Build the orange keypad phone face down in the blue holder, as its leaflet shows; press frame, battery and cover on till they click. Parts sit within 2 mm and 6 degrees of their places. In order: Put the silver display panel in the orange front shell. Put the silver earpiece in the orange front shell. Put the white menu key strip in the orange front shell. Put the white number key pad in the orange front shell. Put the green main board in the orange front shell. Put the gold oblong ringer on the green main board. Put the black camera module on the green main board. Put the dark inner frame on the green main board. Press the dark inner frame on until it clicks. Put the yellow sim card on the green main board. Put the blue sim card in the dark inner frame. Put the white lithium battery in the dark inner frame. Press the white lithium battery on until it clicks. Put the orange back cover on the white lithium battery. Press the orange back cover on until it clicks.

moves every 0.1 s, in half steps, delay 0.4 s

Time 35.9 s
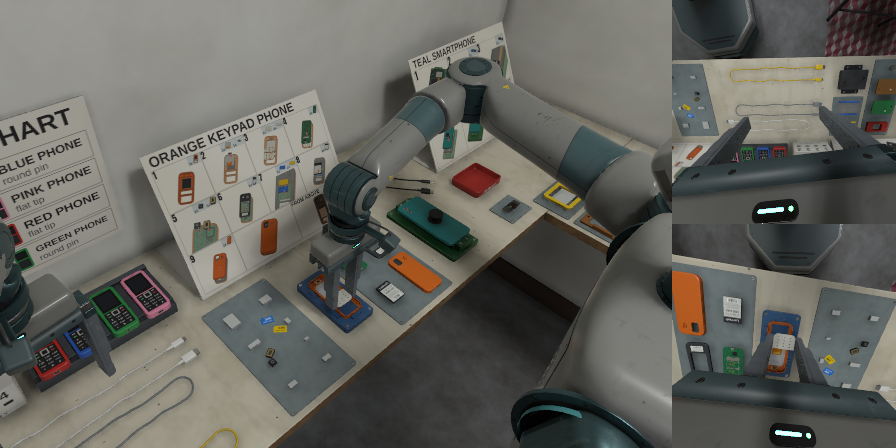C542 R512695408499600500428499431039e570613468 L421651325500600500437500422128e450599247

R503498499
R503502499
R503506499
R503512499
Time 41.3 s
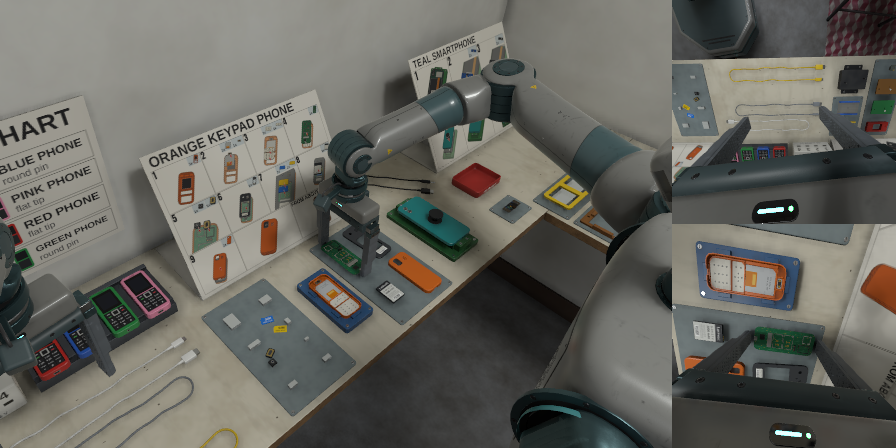C542 R512703443500600500431500572120e589618477 L421651326500600500437500422128e450600247

R503498499500500500487
hold
hold
hold
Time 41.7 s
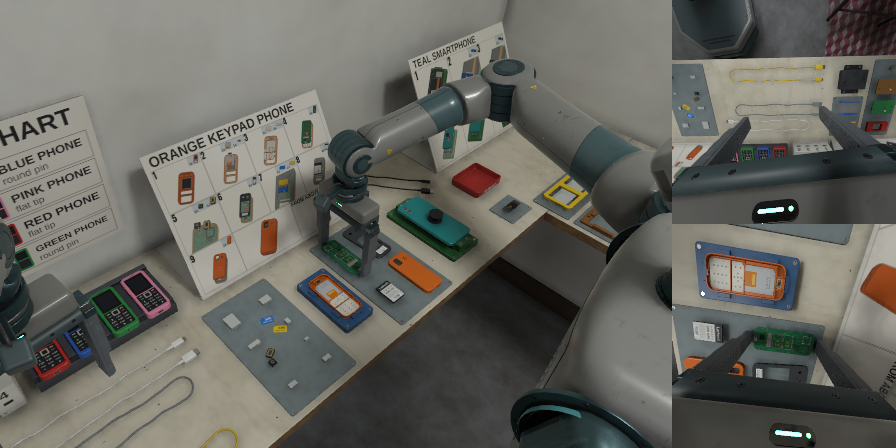C542 R512703443500600500431500572120e589618477 L421651326500600500437500422128e450600247

R502492501
R502482501500500500496
R500470491
R498462470
R493460440
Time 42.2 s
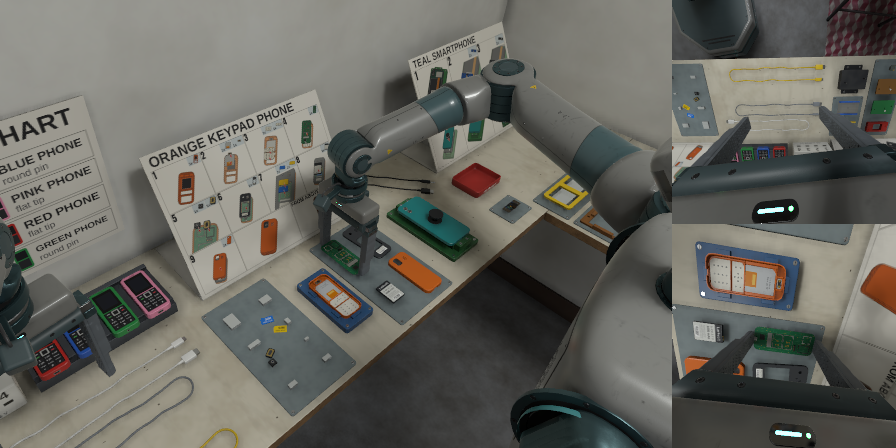C542 R512703443500600500431500572109e589618477 L421651326500600500437500422128e450600247

R487468408
R483478388e433488472
R481488380e423490465
R483496392
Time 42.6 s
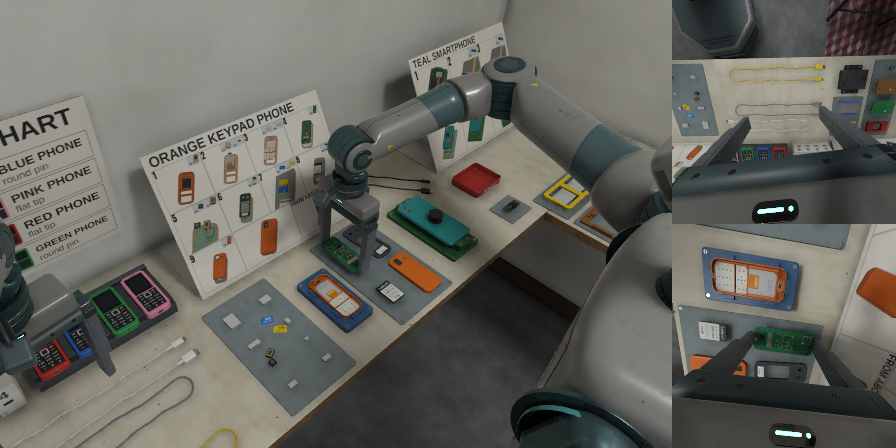C542 R512699442500600500431500572109e588616477 L421651326500600500437500422128e450600247

R489506416
R494506445
hold
R501502489
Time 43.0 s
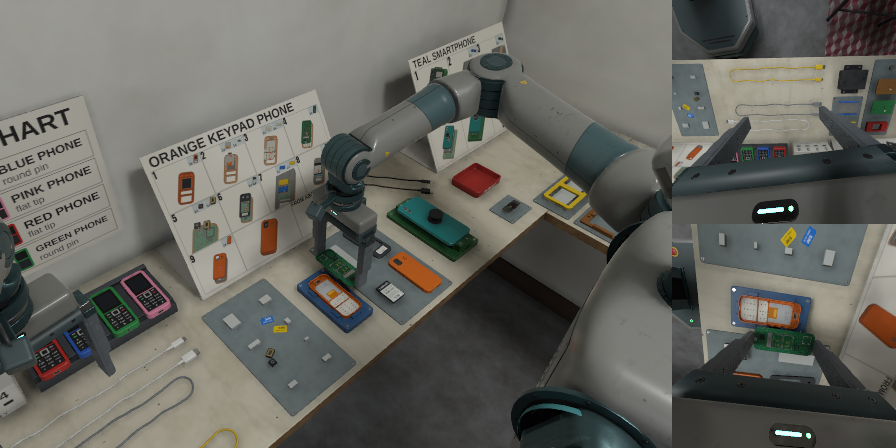C542 R509695426500600500431500572109e578613473 L421651326500600500437500422128e450599247

hold
hold
hold
R503504499
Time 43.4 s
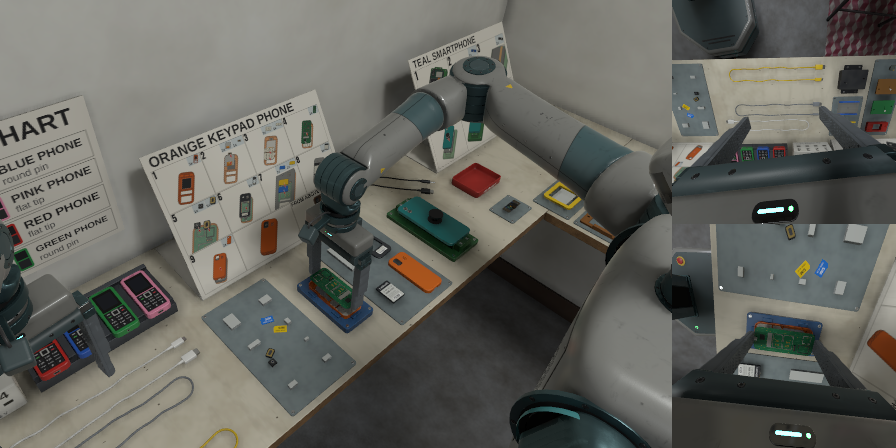C542 R507696415500600500431500572109e571614469 L421651325500600500437500422128e450600247

R503510499
R503514499
R503514499
R503510499
R503508499
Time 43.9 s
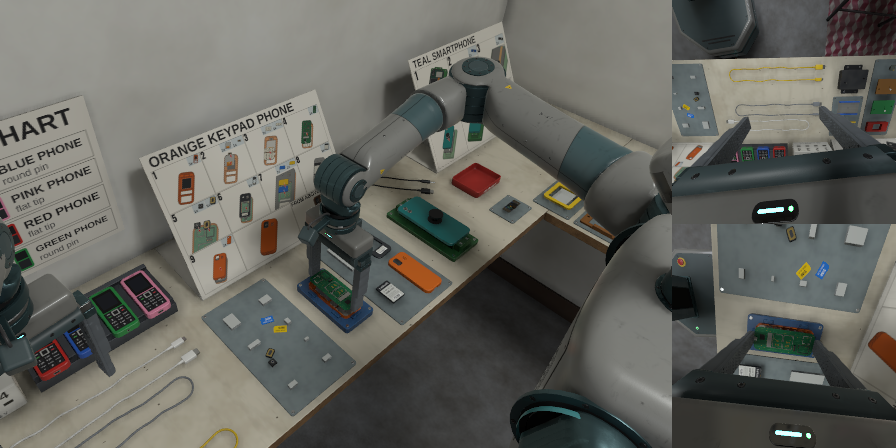C542 R507696414500600500431500572109e571614469 L421651325500600500437500422128e450600247

hold
hold
hold
hold
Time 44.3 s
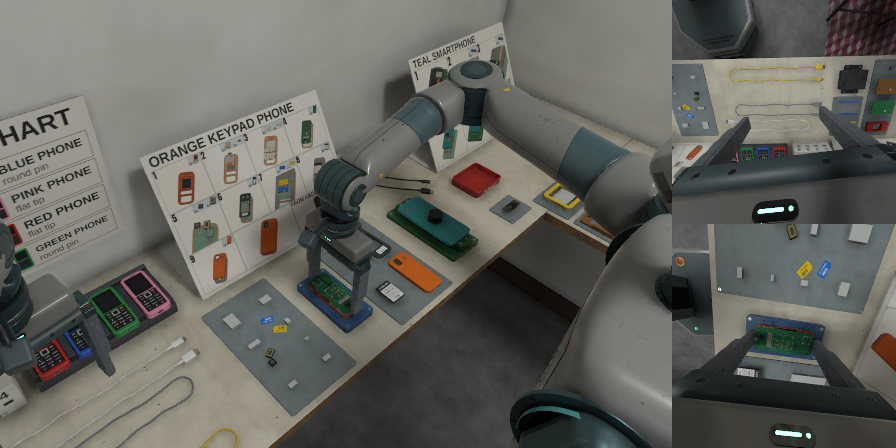C542 R507699414500600500431500572109e570615469 L421651325500600500437500422128e450600247

R502498501500500500510
hold
hold
hold
hold
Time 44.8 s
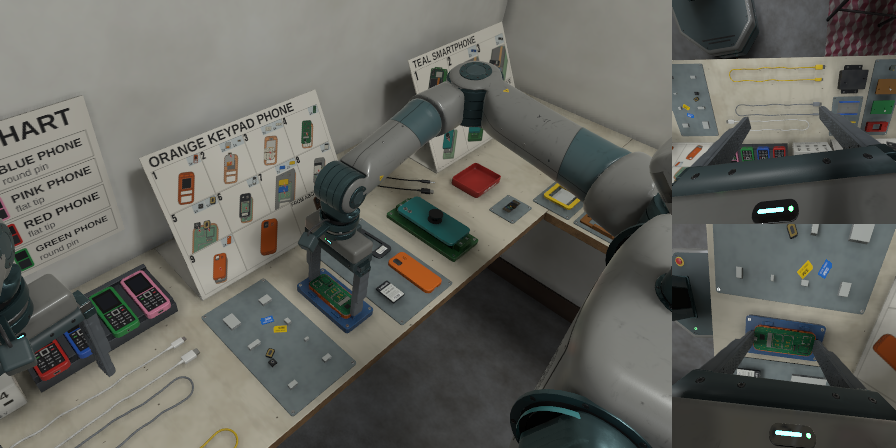C542 R507699414500600500431500572109e570616469 L421651325500600500437500422128e450600247

R504498500499500502492
hold
hold
hold
hold
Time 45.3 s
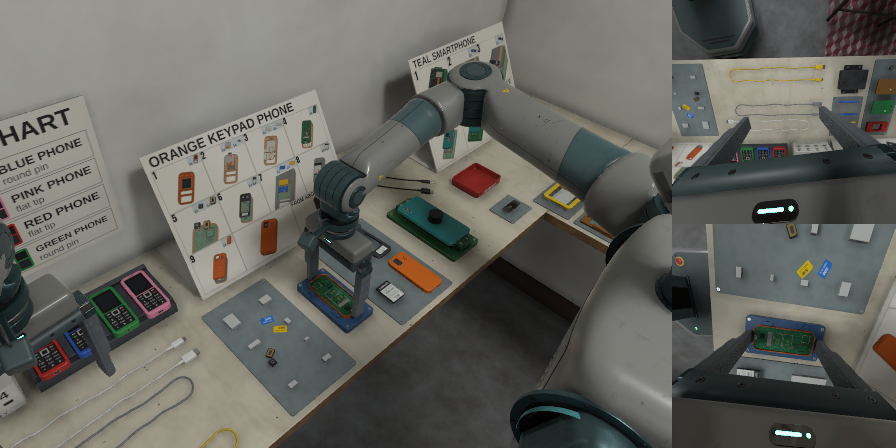C542 R507699414500600500431500572119e570616469 L421651325500600500437500422128e450600247

R502490501
R499482497500498500500
R488476485500490500500
R471478465500480500500
R446484439500470500500
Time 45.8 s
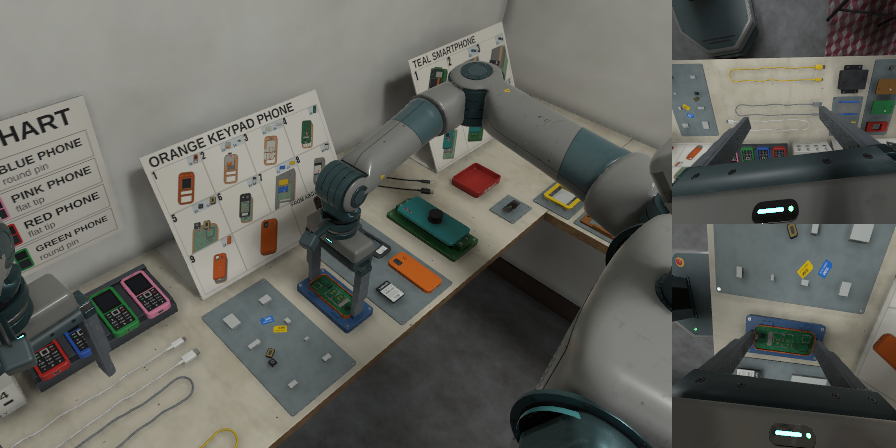C542 R508699414500600500431500572111e571616469 L421651325500600500437500422128e450600247

R426488417502464501460
R413490402502460501460
R410492395500460500460e394496409
R412496396500460500460e400504406
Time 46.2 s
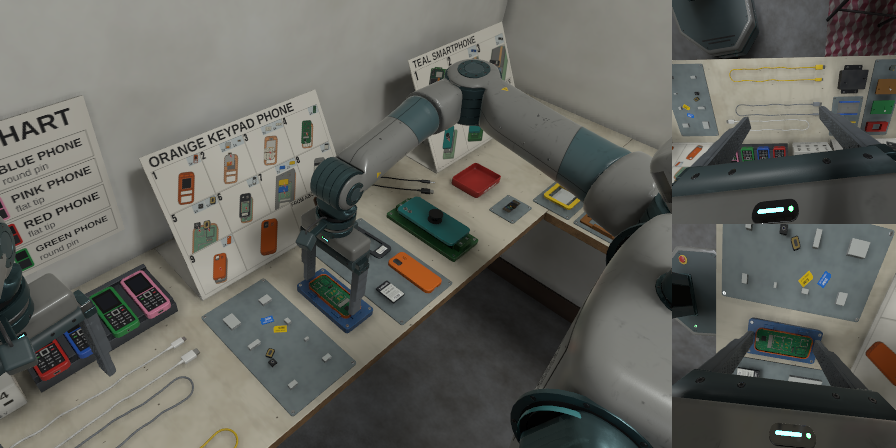C542 R505696411500600499426500567111e569615468 L421651326500600500437500422128e450600247

R417500403499460502464e409508406
R432504422499464502500
R451508443499470502500
R472506467501480503500
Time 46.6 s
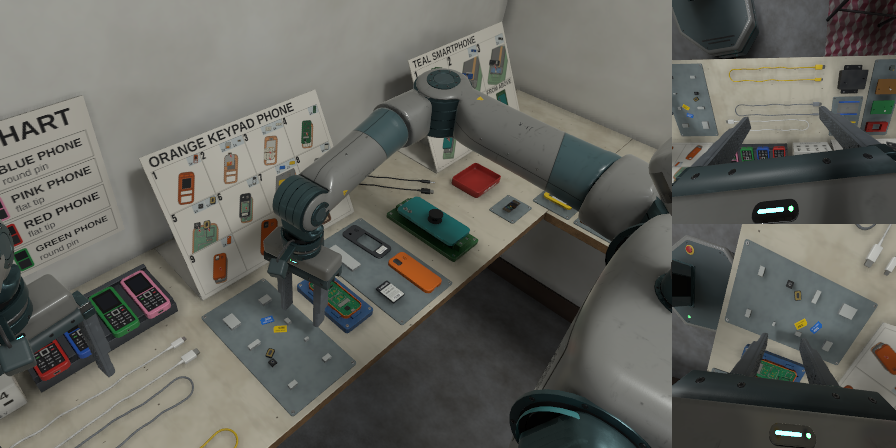C542 R490695396501600500413501550044e553614456 L421652325500600500437500422128e450600247

hold
hold
hold
hold
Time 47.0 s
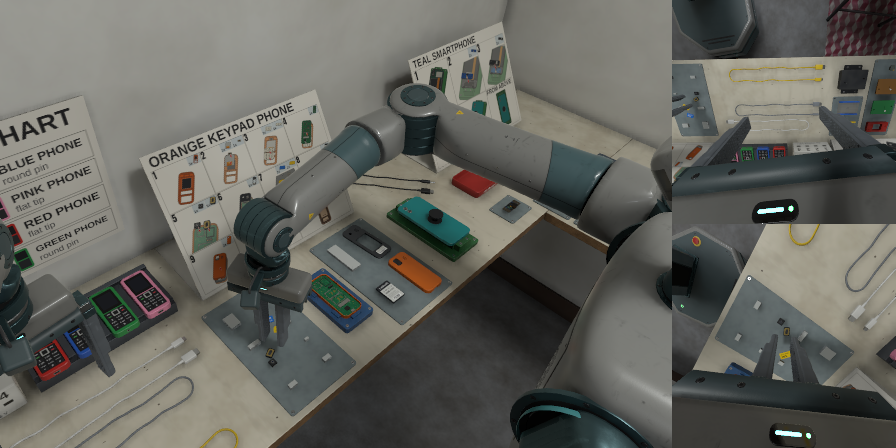C542 R479696383501600500405501532023e540615443 L421651325500600500437500422128e450599247

hold
R504512502
R504526500497498501500
R504538500
R504540500
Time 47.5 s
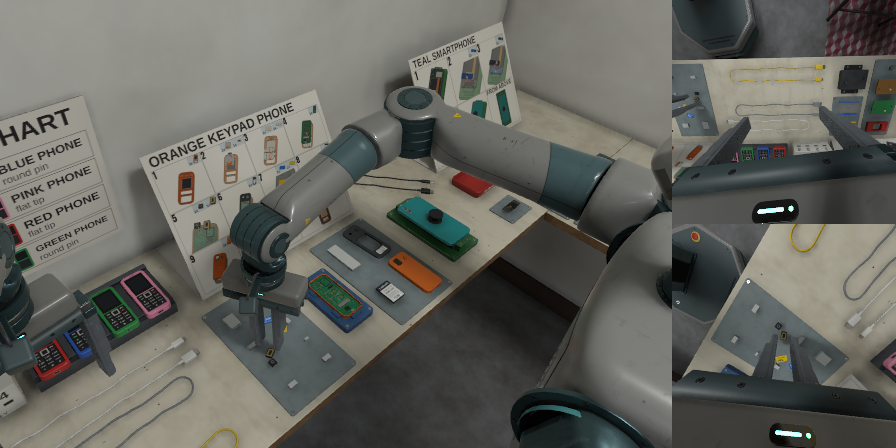C542 R478696382500600500404500529023e539616441 L421651326500600500437500422128e450599247

R504532502500500500500
R502518501
hold
R503502499
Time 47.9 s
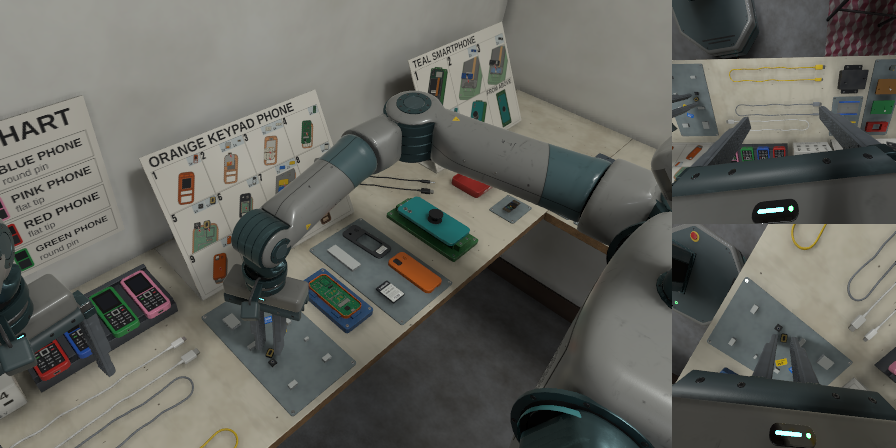C542 R478700382500600499404500528023e539618441 L421651325500600500437500422128e450599247

hold
hold
hold
R502498501500500500487
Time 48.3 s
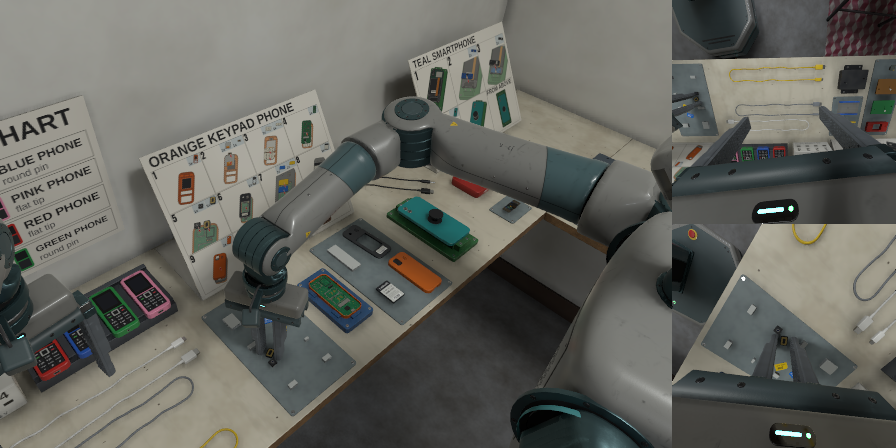C542 R478704382500600500404500528023e539621441 L421651325500600500437500422128e450599247

hold
hold
R503498499500500500497
R503496499
R503492499
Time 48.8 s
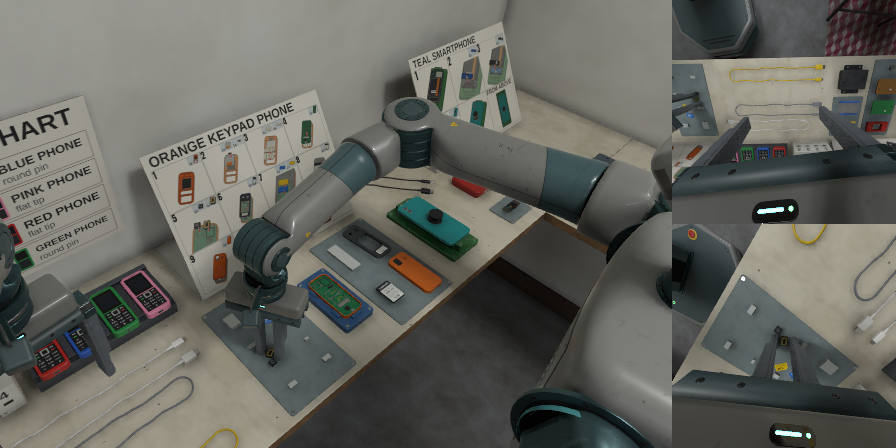C542 R479704382500600500404500528021e539621441 L421651325500600500437500422128e450599247

R503486499
R503478499
R504472505500498500500
R511464517500488500500
R522462536502474501500
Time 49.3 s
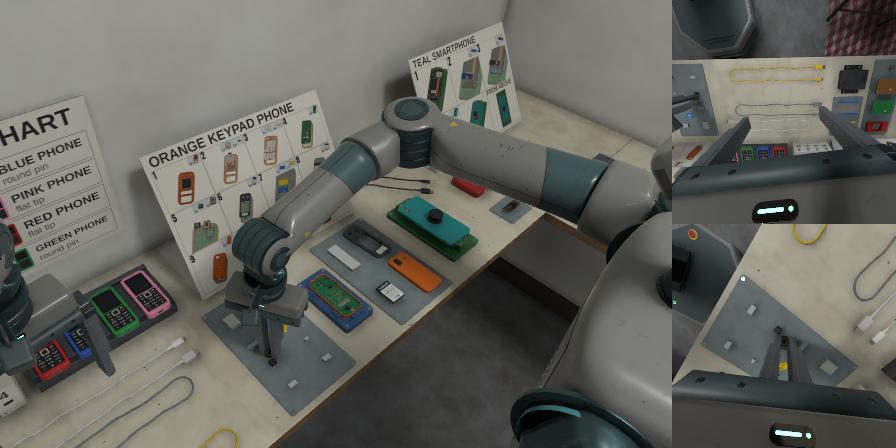C542 R478704382500600500404500528012e539621441 L421651325500600500437500422128e450599247

R538466562500456500500
R552474583500440500500
R562482599500430500500
R563488604500426500500
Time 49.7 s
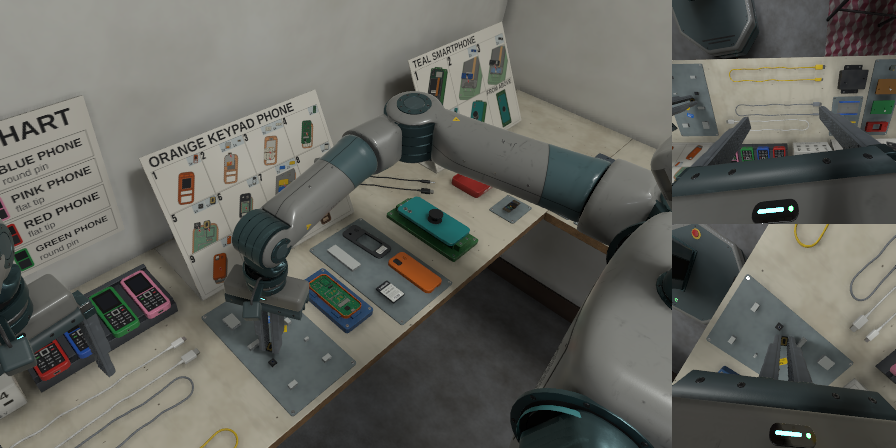C542 R479699383500600500403500525012e539618441 L421651325500600500437500422128e450599247

R565492605500426500500
R565494605500426500500
R564498603500426500500
R559502595500428500500
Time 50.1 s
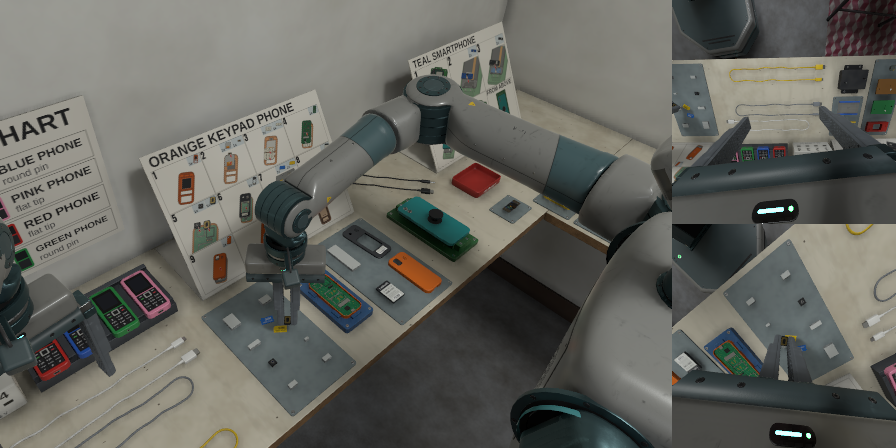C542 R487695397500600500400500492012e548615452 L421651326500600500437500422128e450599247

R548506577501438498500
R536508557501452498500
R522506532501470498500
hold
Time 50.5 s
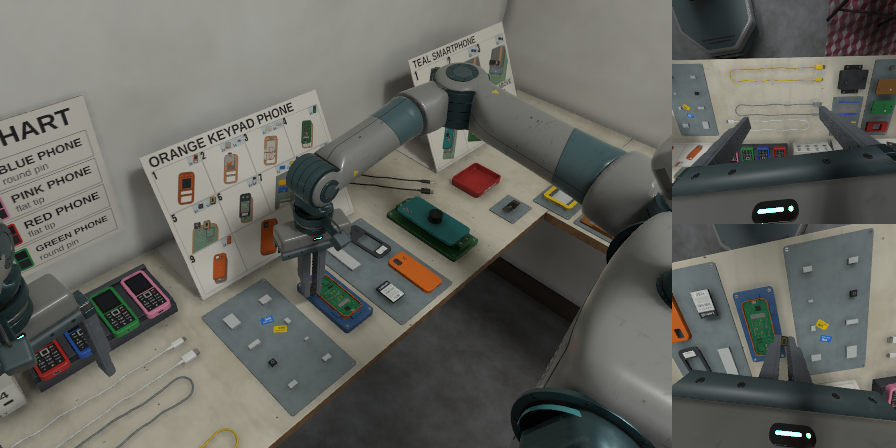C542 R497695414499600499412499452012e563615464 L421651325500600500437500422128e450599247

R506500505
hold
hold
hold
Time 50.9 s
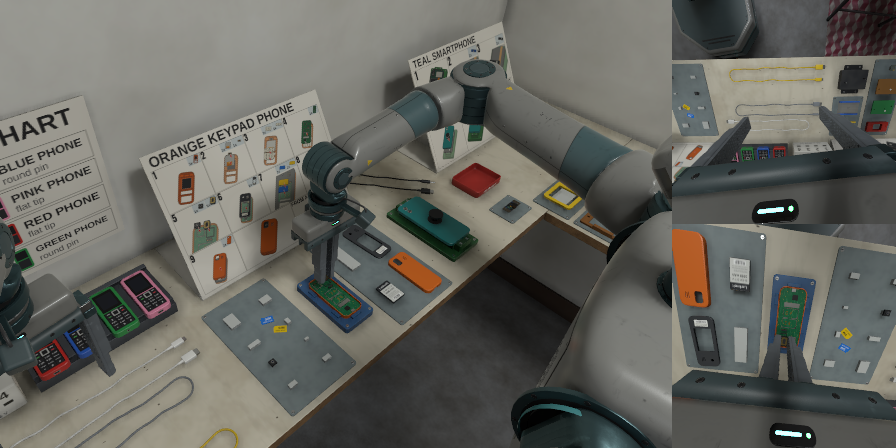C542 R502696422500600499427499431012e572615470 L421651326500600500437500422128e450599247

R502504501
R502508501e496500498 Le499500506
R502514501
R502512501
R503510499
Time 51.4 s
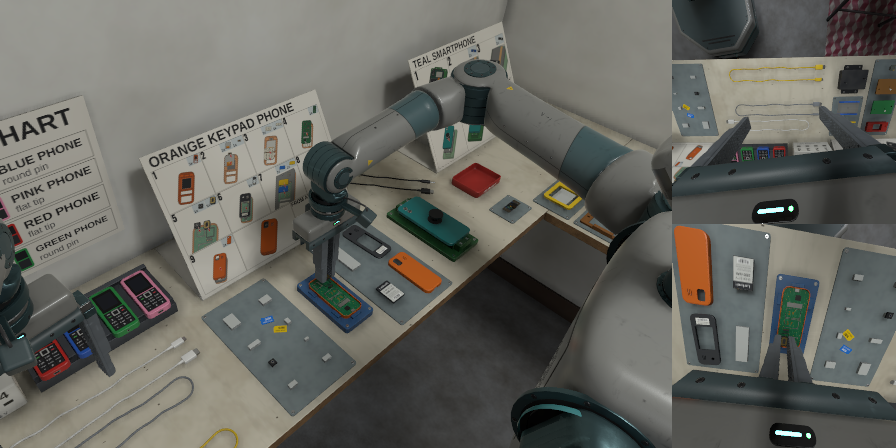C542 R502696423500600500428500431012e572615470 L421651325500600500437500422128e450599247

R503508499
hold
hold
hold
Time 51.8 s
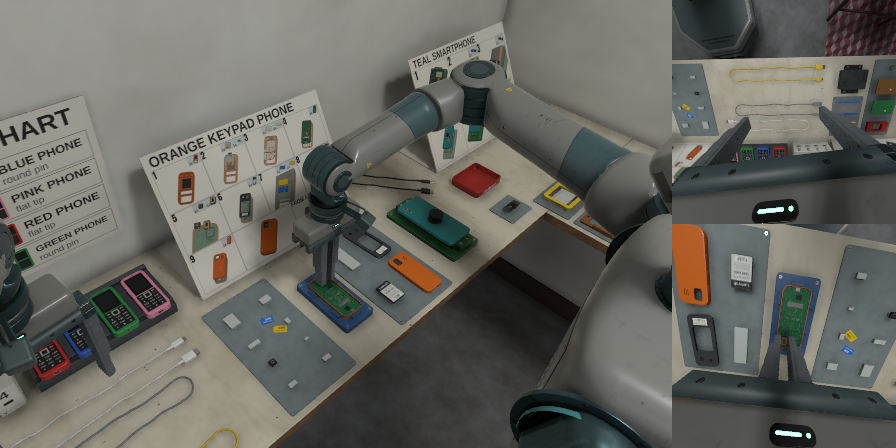C542 R502698423500600500428500431012e572616470 L421651326500600500437500422128e450599247

hold
R503498499500500500503
hold
hold
hold
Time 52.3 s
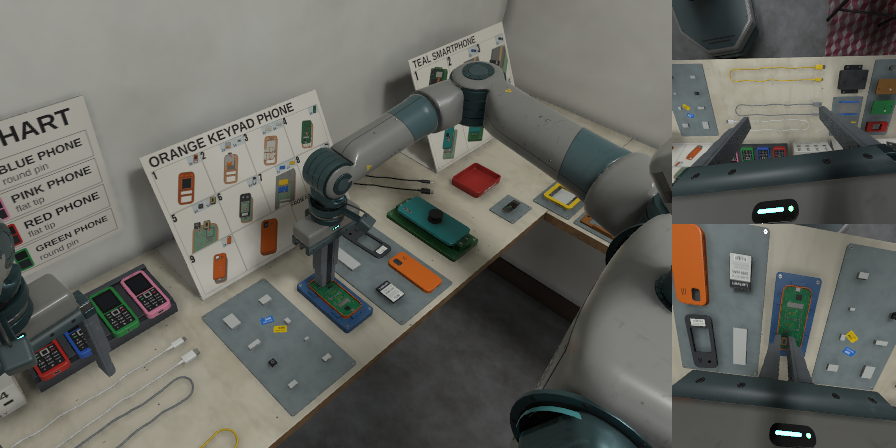C542 R502699423500600500428500431012e572616470 L421651325500600500437500422128e450599247

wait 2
R504488502
R503480499499502502500
R496478487501516503500
R488480467500532500500
R474486442500554500500
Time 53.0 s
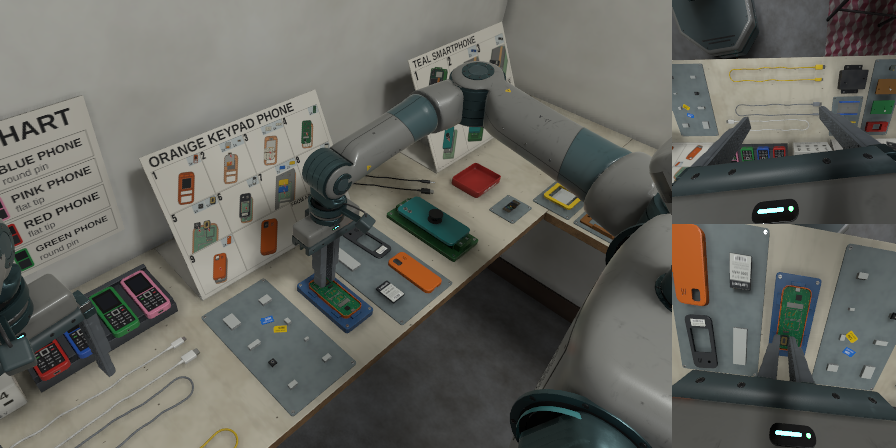C542 R502699423500600500428500431015e572616470 L421651325500600500437500422128e450599247

R464490421500572500507
R458492407500584500500
R457492399500590500500
R455494398500592500500
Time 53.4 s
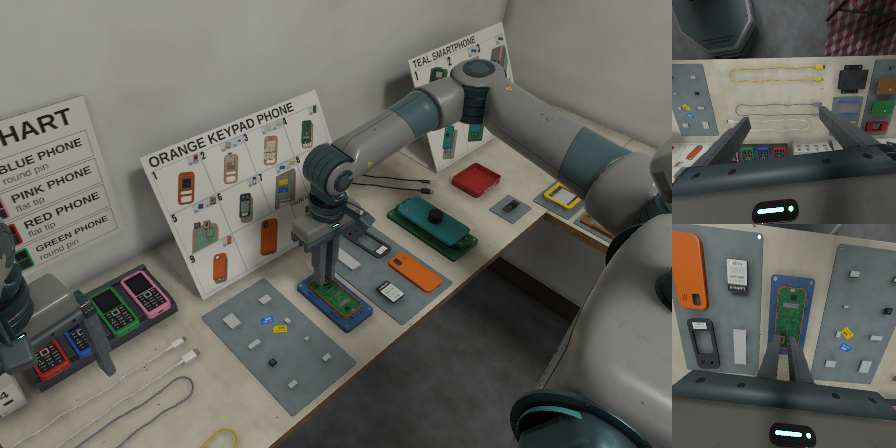C542 R502697421500600500423500436015e571615469 L421651326500600500437500422128e450599247

R455494398500592500500e422500433
R455496398499592502500e424500429
R455498398499592502500e427498427
R456500401499592502500
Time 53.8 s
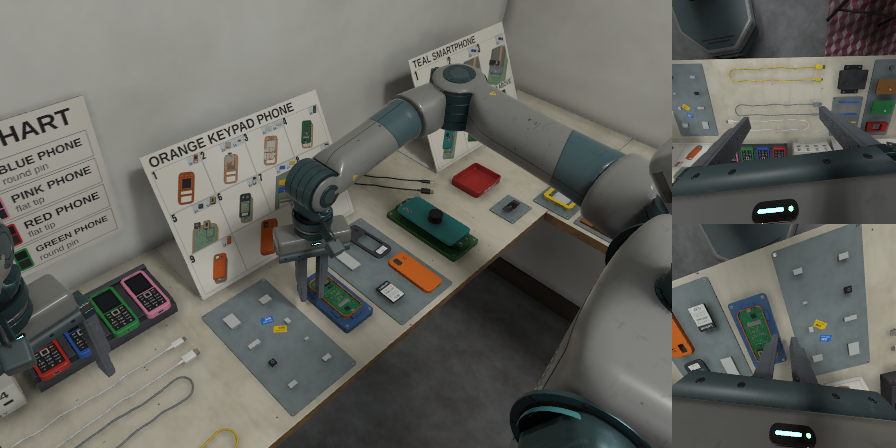C542 R495695407500600500403500474022e559615462 L421651325500600500437500422128e450599247

R460504407499588502500
R466504426499576502500
R476506445499558502500
R489504469499536502500
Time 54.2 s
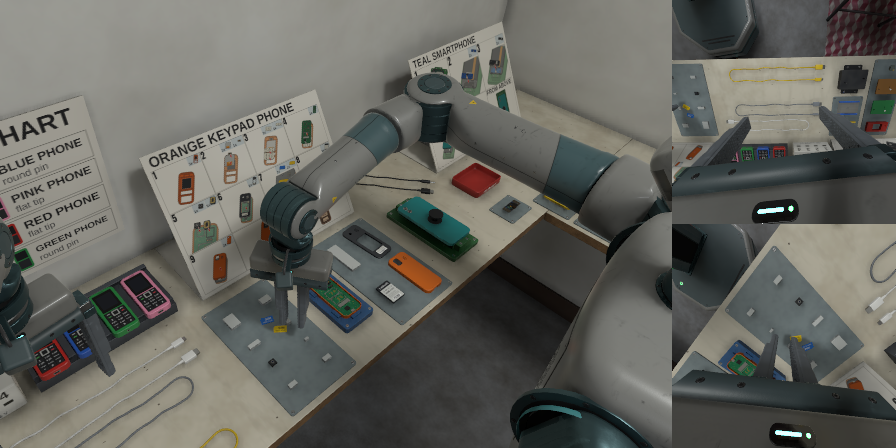C542 R487695391500600500403500526022e547614450 L421651326500600500437500422128e450598247

hold
hold
R503498499500502500500
hold
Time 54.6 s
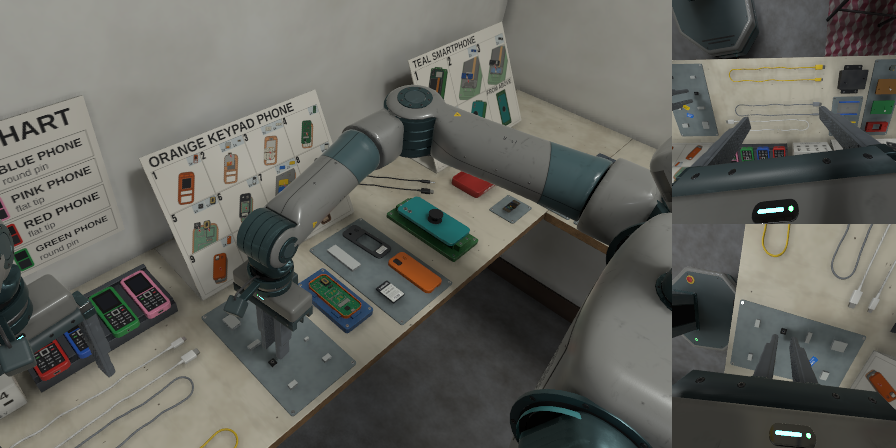C542 R481696378500600500424500565022e538615440 L421651325500600500437500422128e450599247

hold
R503508499500502500500
R502518501500504500500
R502528501
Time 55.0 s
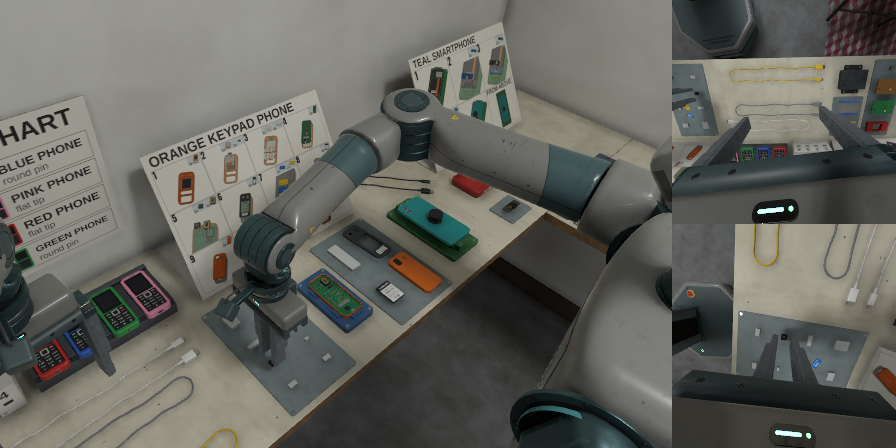C542 R480696376500600500429500571022e537616439 L421651326500600500437500422128e450599247

R502530501
R503524499500502500500
R503516499
hold
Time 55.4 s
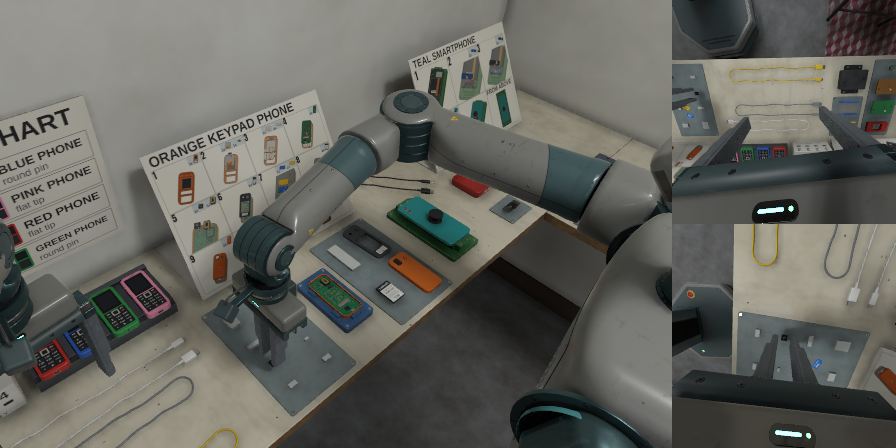C542 R480697376500600500430500571022e537616438 L421651325500600500437500422128e450599247

hold
hold
hold
R502498501500500500487
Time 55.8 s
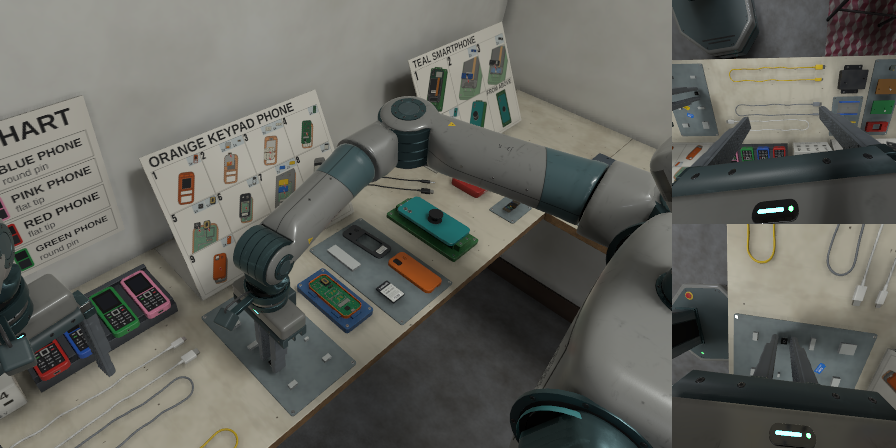C542 R480702376501600500431501572022e537619438 L421651325500600500437500422128e450599247

hold
hold
hold
R503494499
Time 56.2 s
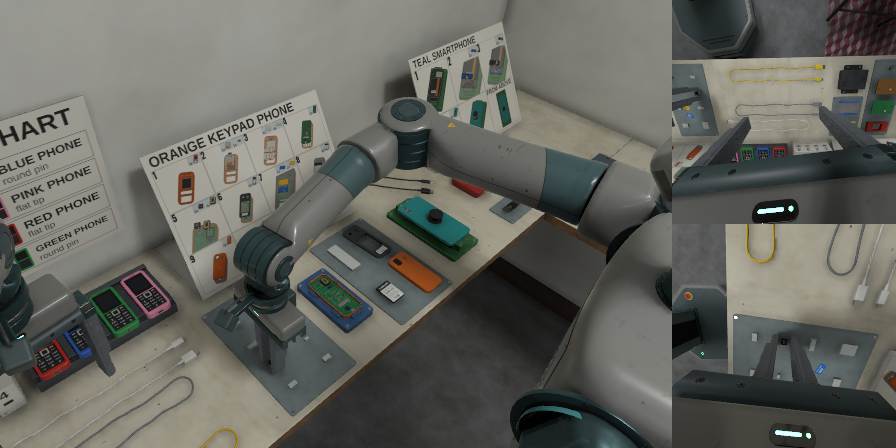C542 R480702376500600500431500572019e537619438 L421651325500600500437500422128e450599247

R503484499
R507474508
R514464525
R524464553
R538470580
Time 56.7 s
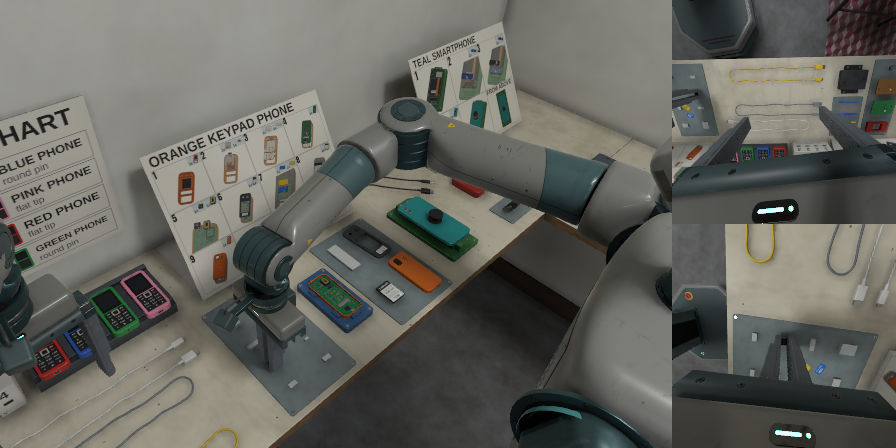C542 R480702376501600500431501572011e537619438 L421651325500600500437500422128e450599247

R545478600
R549486611
R552490614
R552494614500500500500
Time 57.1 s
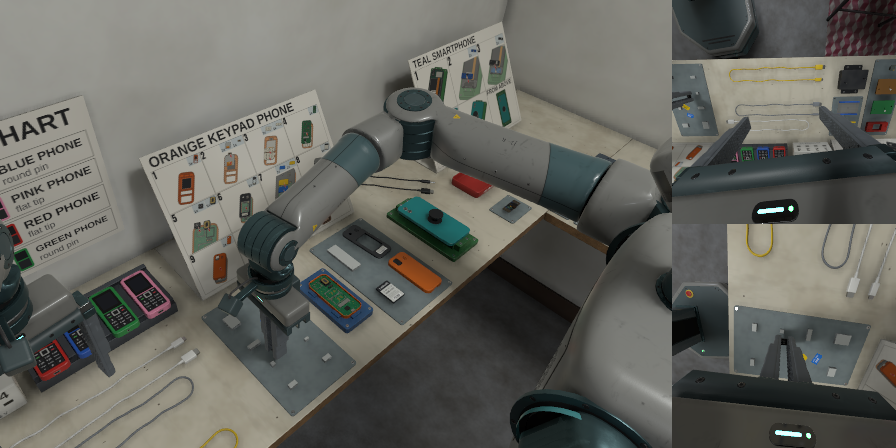C542 R482697381500600500431500572011e539616441 L421651325500600500437500422128e450599247

R551498611
R550502609
R544504594e567496548
R534506574e553498536
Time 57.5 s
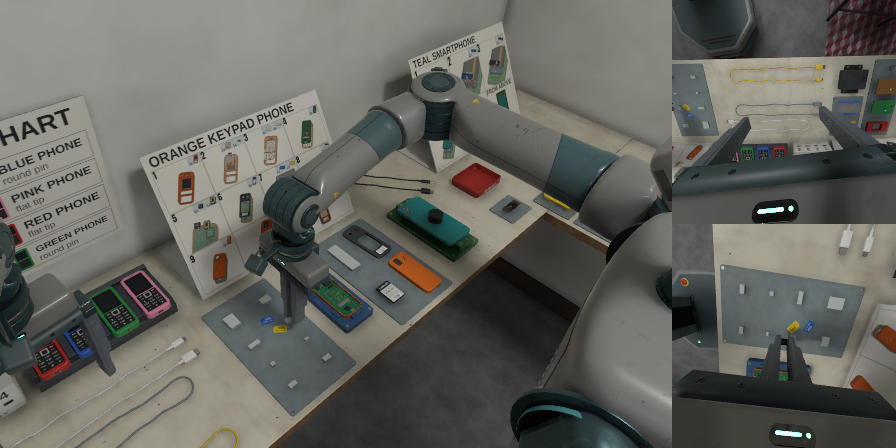C542 R490695398500600500431500572011e550615454 L421651326500600500437500422128e450599247

R523506548
hold
hold
hold
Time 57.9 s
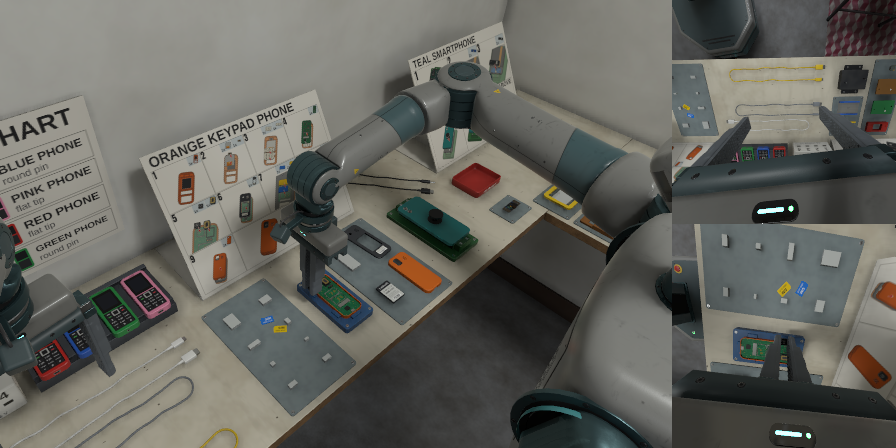C542 R497695415500600499431500572011e564614465 L421651326500600500437500422128e450599247

hold
R502504501
R502510501
R502514501
R503514499
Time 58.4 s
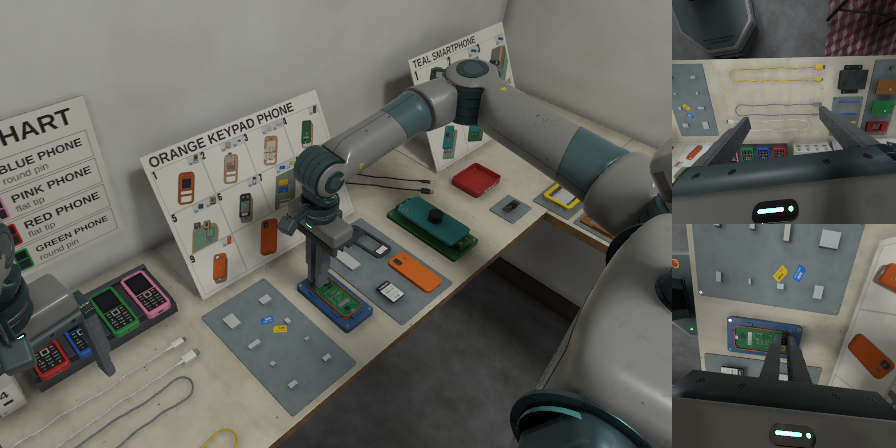C542 R499696420500600500431500572011e568614467 L421651325500600500437500422128e450599247

R503510499
R503508499
hold
hold
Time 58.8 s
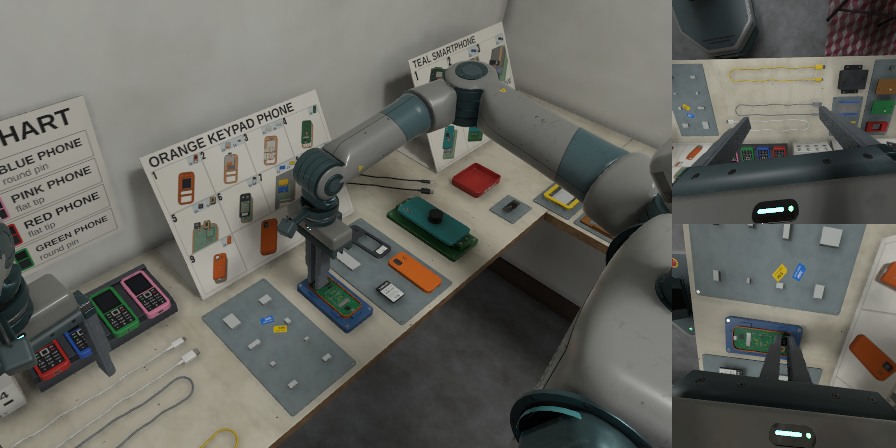C542 R498698420500600500431500572011e568615467 L421651326500600500437500422128e450599247

hold
hold
R502498501500500500503
hold
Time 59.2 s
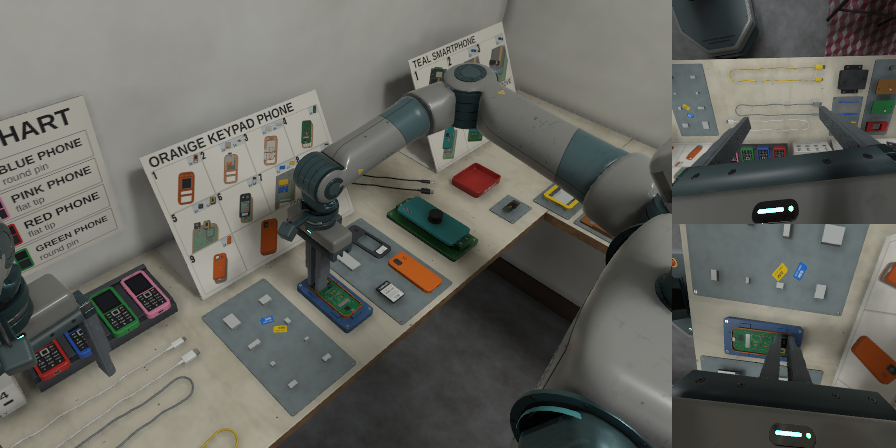C542 R499699420500600500431500572011e568616467 L421651326500600500437500422128e450599247

hold
hold
hold
hold
R504488500
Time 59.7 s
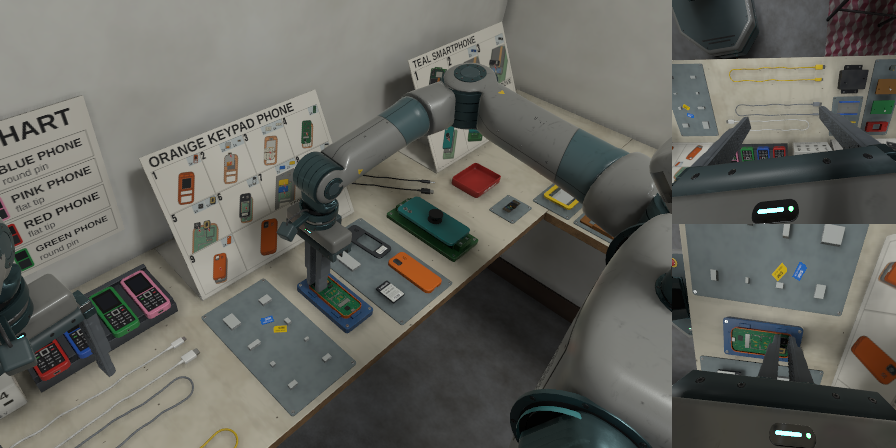C542 R498699420500600500431500572014e567616467 L421651325500600500437500422128e450599247

R505480503
R513476514501498503500
R525480531
R543486556500496500500
R557488577500496500540
R569490589500494500540
